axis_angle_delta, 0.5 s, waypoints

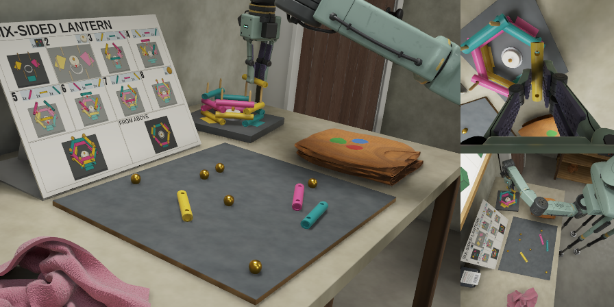R 740 -265 124, 0 0 -100, -59 -81 0, 16. Base. Camera 312 1091 415, 31 -89 -33, -93 -36 8

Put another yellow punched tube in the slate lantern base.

position: 0.0 0.0 -3.5; rotation: -0.77 -0.19 -0.61 0.2; gripper: 1.2
